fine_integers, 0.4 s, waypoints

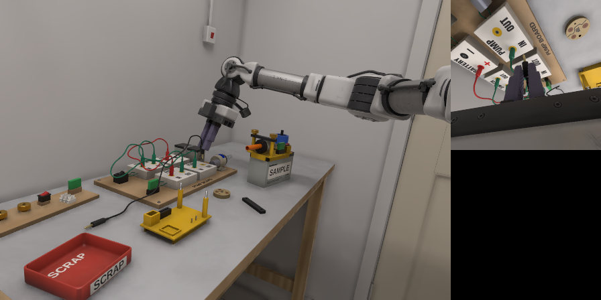R 821 -283 893, 19 28 -94, -93 35 -9, 10. Base. Camera 377 411 1079, 46 -86 -23, -86 -49 10
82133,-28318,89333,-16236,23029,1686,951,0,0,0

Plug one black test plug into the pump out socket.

84628,-33741,87507,-13851,22425,3966,0,3,-4,0
